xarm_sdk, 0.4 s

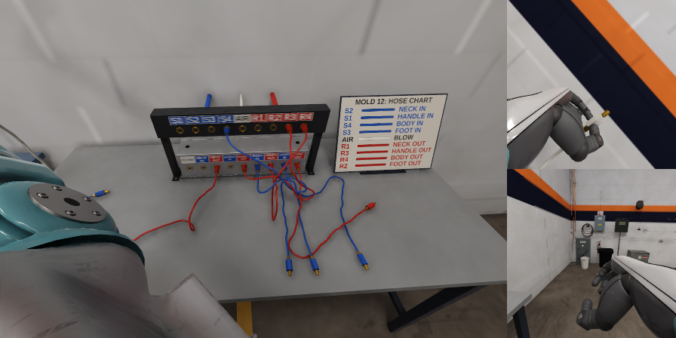R 395 -476 1065, 68 22 -70, 52 -81 25, 17, tips 17 24 106, 17 69 108, 6 43 74. L 61 767 1598, 99 -16 6, -16 -99 0, 3, tips 18 -34 106, 18 -60 108, 6 -45 62. Base. Head 42 42. Camera 106 56 1449, 55 50 -67, 67 -74 0
right.set_servo_cartesian([394.6, -475.5, 1065.0, 160.3, -41.7, 46.0])
right.set_gripper_position(150)
right.move_thumb(16.7, 24.4, 106.4)
right.move_index(16.9, 69.2, 108.0)
right.move_middle(6.4, 43.4, 74.4)
left.set_servo_cartesian([61.3, 766.6, 1597.9, -1.5, -86.8, 172.3])
left.set_gripper_position(30)
left.move_thumb(18.2, -33.8, 106.5)
left.move_index(18.2, -59.5, 107.7)
left.move_middle(6.1, -44.7, 62.3)
base.move(0.0, 0.0, 0.0)
head.move(42.1, 42.1)

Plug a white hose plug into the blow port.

right.set_servo_cartesian([394.5, -475.6, 1065.0, 160.3, -41.7, 46.0])
right.set_gripper_position(149)
right.move_thumb(16.2, 24.7, 106.6)
right.move_index(16.9, 69.7, 108.1)
right.move_middle(6.4, 43.4, 74.5)
left.set_servo_cartesian([41.2, 771.2, 1597.9, -2.1, -86.8, 176.5])
left.set_gripper_position(0)
left.move_thumb(19.5, -56.3, 90.6)
left.move_index(23.4, -37.9, 91.9)
left.move_middle(6.1, -44.7, 62.4)
